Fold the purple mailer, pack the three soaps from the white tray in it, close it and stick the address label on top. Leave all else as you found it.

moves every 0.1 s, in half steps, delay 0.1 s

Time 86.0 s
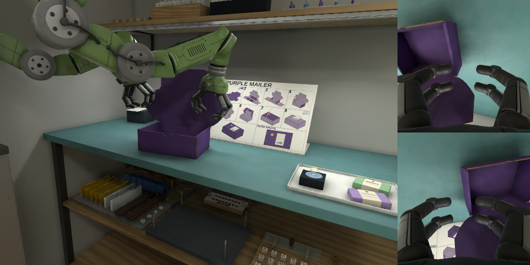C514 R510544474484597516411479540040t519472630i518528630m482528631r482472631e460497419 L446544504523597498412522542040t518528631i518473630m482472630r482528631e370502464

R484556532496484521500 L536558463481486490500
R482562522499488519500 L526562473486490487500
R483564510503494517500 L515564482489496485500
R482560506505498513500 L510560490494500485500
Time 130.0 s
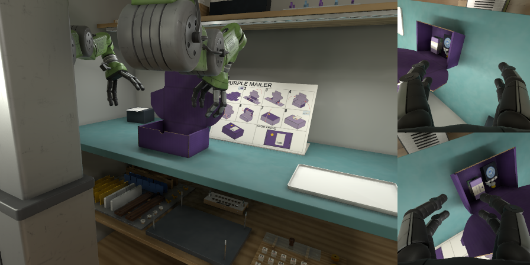C514 R509535473468593518443467575061t519462646i518538646m482538646r482461646e501491391 L424531524545586475415550517126t518574647i518427646m482426646r482574646e401482462

R560488490499528523500 L516498500485474501500e501504506
R560486492499528523500 L514496501485474501500e501506506
R558486493501530522500 L513494502486472503500e501506506
R552488494500528521500 L514494501486472503500e502506504
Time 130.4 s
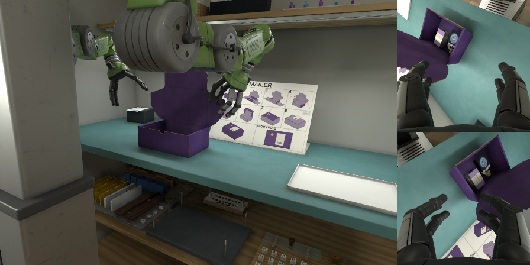C514 R522532471457586526467458585061t519462646i518538646m482538646r482461646e508489390 L427531525548584474413549494126t518574647i518427646m482426646r482574646e402482463

R531494494501516513500 L513496499485474501500
R511496496 L512496500488476502500
L507498501492484502500
hold
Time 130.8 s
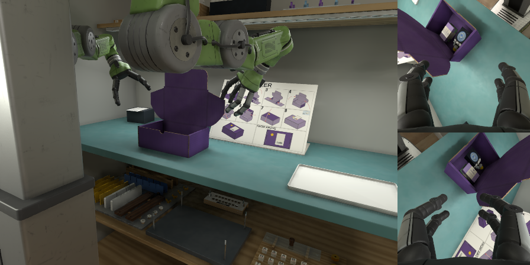C514 R529530471452582532483455588061t519462646i518538646m482538646r482461646e512487390 L431530526552582476416544470126t518574647i518427646m482426646r482574646e402482464

hold
hold
hold
hold
R499500498 L500498496
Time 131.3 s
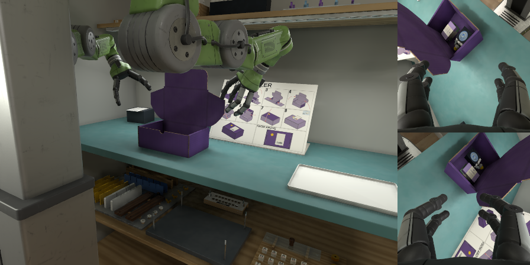C514 R529530471452582532483456588061t519462646i518538646m482538646r482461646e511487390 L431530526552582476416544468126t518574647i518427646m482426646r482574646e402482464

L500496496
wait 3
Lt500498499i500504500m500502499r500498499
Lt500485504i500518505
Lt500469507i500520505m500503499r500497499
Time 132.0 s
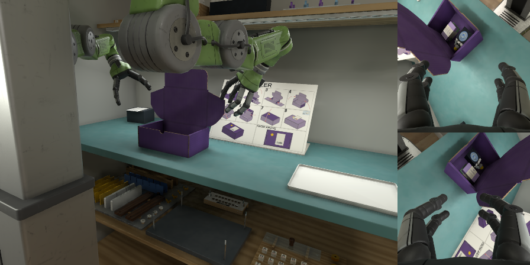C514 R529530471452582532483456588061t519462646i518538646m482538646r482461646e511487390 L431530526552582476416544468126t518573647i518427647m482427646r482573646e402482464

Lt500469506i500520504m500505500r500495500
Lt500469503i500520502m500506501r500494501
Lt500471499i500520501m500504501
Lt500476498i500520500
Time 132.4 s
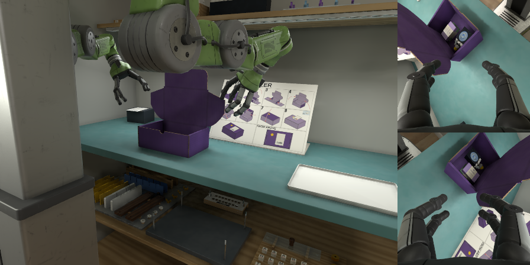C514 R529530471452582532483456588061t519462646i518538646m482538646r482461646e511487390 L431530526552582476416544469074t518540653i518450651m482432646r482568646e402481464

Lt500483496i500520498r500499500
Lt500490496i500519497
Lt500492495i500519496
Li500518495
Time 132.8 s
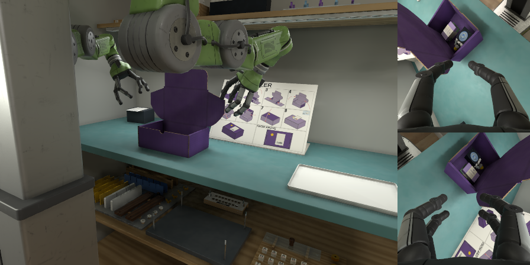C514 R529530471452582532483456588061t519462646i518538646m482538646r482461646e511487390 L431530526552582476416544469024t518514650i518474650m482434647r482565647e402481464

Li500516495
Rt500509500i500492500m500510500r500490500
Rt500507503i500496502m500511500r500489500 Li500506498
Rt500507503i500495502m500511500r500489500
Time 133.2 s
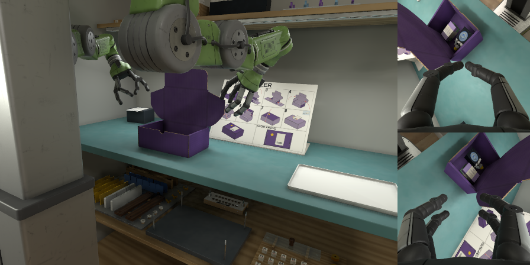C514 R529530471452582532483456588058t519463646i518538646m482540646r482460646e511487390 L431530526552582476416544469000t518509646i518493645m482434647r482565647e402481464

Rt500508501i500494501m500510499r500490499
Rt500512500i500492500m500508500r500492500
Rt500513499i500492500m500507500r500493500
Rt500512499i500492499
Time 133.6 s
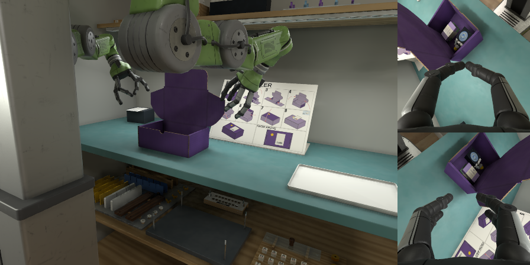C514 R529530471452582532483456588036t519477649i518529648m482554646r482446646e511487390 L431530526552582476416544469000t518509646i518495645m482434647r482565647e402481464

Rt500511498i500492499m500504500r500496500
Ri500492499m500504500r500496500
Ri500493499m500504500r500496500
Ri500493499m500504500r500496500
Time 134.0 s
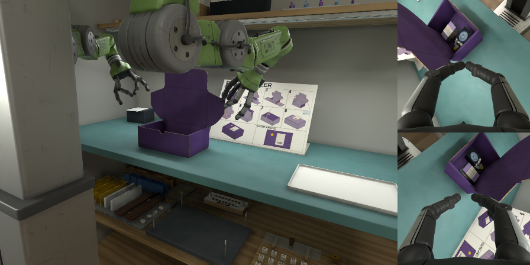C514 R529530471452582532483456588016t519489647i518521647m482558646r482442647e511487390 L431530526552582476416544469000t518509646i518495645m482434647r482565647e402481464

Ri500493499m500503500r500496500
Ri500493499m500503500
R502500504498502501500i500489498m500504500r500496500 L503498501
R522500536494510506500m500504500 L515500524496494500500
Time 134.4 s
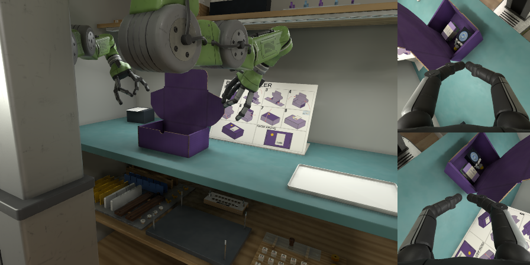C514 R529530471452582532483456588007t519490647i518513646m482562647r482437647e511487390 L431530526552582476416544469000t518509646i518495645m482434647r482565647e402481464

R538500573492518511500 L529500548491488500500
R529502589492520511500 L537502564489486501500
R507504583493518508500 L541502562489486501500
R493500550497510504500 L545500537492488502500
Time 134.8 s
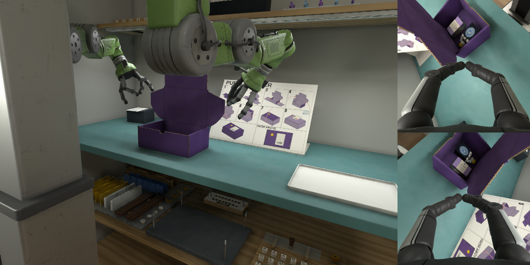C514 R534531484450580532495460591000t519490647i518505645m482566647r482434647e519484402 L436530535553581474418542460000t518509646i518495645m482434647r482566647e404479474

R486496517e501498511 L547498511496490500500e523508517
R485496494 L535496492
R486498487 L519496485500498500500
R488498486t499501500 L508496486
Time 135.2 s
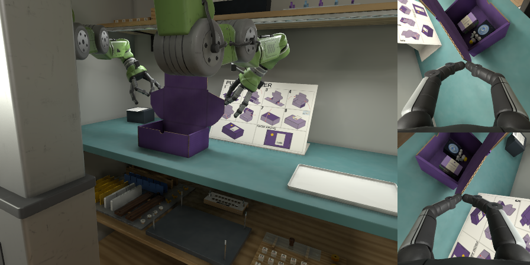C514 R533531491450580533499461592000t519490647i518505645m482566647r482434647e520483406 L446531540555579474421539453000t518509646i518495645m482434647r482566647e407479479

R486500487 L504502486
R483502486t500503500 L501502486t501499501
R482502485t501504500 L498502480t502499501
R478502480t503504500 L497502474t503498501
